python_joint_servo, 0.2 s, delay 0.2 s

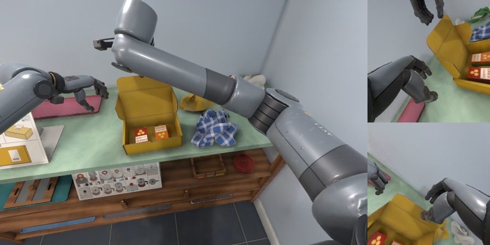R joints 70 26 -49 93 31 -90 63, 667 28 1099, 17 1 -99, 99 3 17, 32, tips 17 22 124, 26 71 125, 6 71 125, -15 71 121. L joints 42 64 -36 103 77 -50 -1, 660 201 990, 16 -14 -98, -74 63 -21, 48, tips 16 -15 124, 26 -78 125, 6 -79 125, -15 -79 121. Torso joints 641. Base. Camera 128 -15 1396, 67 -13 -73, -19 -98 0
right.servo_j([1.217, 0.457, -0.861, 1.623, 0.533, -1.572, 1.092])
right.gripper.move(0.032)
right.move_thumb(0.017, 0.022, 0.124)
right.move_index(0.026, 0.071, 0.125)
right.move_middle(0.006, 0.071, 0.125)
right.move_ring(-0.015, 0.071, 0.121)
left.servo_j([0.739, 1.113, -0.630, 1.792, 1.341, -0.871, -0.021])
left.gripper.move(0.048)
left.move_thumb(0.016, -0.015, 0.124)
left.move_index(0.026, -0.078, 0.125)
left.move_middle(0.006, -0.079, 0.125)
left.move_ring(-0.015, -0.079, 0.121)
torso.move(0.641)
base.move(0.000, 0.000, 0.000)

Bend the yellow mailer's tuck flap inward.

right.servo_j([1.173, 0.454, -0.888, 1.625, 0.496, -1.535, 1.107])
right.gripper.move(0.017)
right.move_thumb(0.016, 0.031, 0.124)
right.move_index(0.025, 0.064, 0.125)
right.move_middle(0.006, 0.062, 0.125)
right.move_ring(-0.014, 0.062, 0.121)
left.move_index(0.027, -0.079, 0.125)
